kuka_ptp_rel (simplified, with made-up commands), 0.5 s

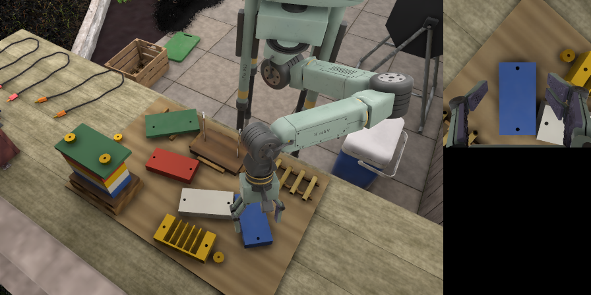R joints -56 110 82 112 85 86 -79, 733 -2 80, 27 10 -96, 36 -93 0, 95. Torso joints 617. Base. Camera 1076 -22 824, -59 -13 -80, -21 98 0

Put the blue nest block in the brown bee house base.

PTP_REL {A1 0.30, A2 -0.63, A3 1.12, A4 0.56, A5 1.05, A6 -0.75, A7 -0.71}
